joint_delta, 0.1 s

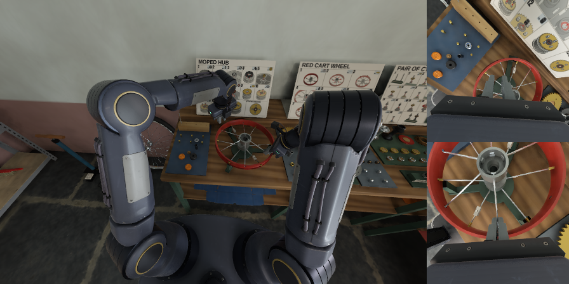R joints -33 40 -60 108 55 51 -115, 476 -215 80, 21 37 -91, 86 -51 -1, 2. L joints -27 40 3 77 -31 61 80, 558 13 199, 28 0 -96, 59 -78 18, 16. Torso joints 480. Base. Head 5 52. Camera 48 6 678, 61 5 -79, 9 -100 0

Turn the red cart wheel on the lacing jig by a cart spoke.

R504498500502499499495498 L485455477575433437492500 B500500500
